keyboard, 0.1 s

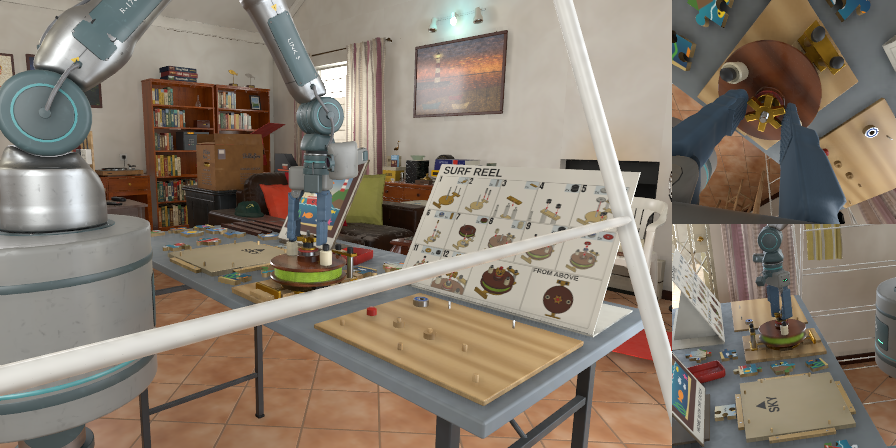R -35 194 992, -1 100 -1, 95 1 -32, 45. Base. Camera 1111, 0 16 99, 100 -1 0

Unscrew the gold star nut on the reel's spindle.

> w3 q8 x10
